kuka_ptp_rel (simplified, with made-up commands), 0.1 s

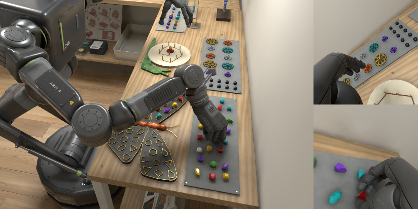R joints 76 30 -65 82 -148 90 -105, 647 -208 803, 0 0 -100, 85 -53 0, 15, tips 15 32 124, 24 62 125, 7 62 125, -10 40 66, -21 39 59. L joints 85 60 -53 130 66 -98 60, 449 231 961, 0 0 -100, -100 0 0, 96, tips 15 12 123, 21 -106 124, 4 -106 125, -13 -107 122, -28 -104 102. Torso joints 192. Base. Camera 583 -776 1467, -15 71 -69, 98 20 0

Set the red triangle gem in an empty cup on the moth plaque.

R: GRIP(7.5)
R: SET_thumb({thumb_x 0.1, thumb_y 2.0, thumb_z 0.0})
R: SET_index({index_x 0.1, index_y -2.0, index_z 0.1})
R: SET_middle({middle_x 0.0, middle_y -2.1, middle_z 0.1})
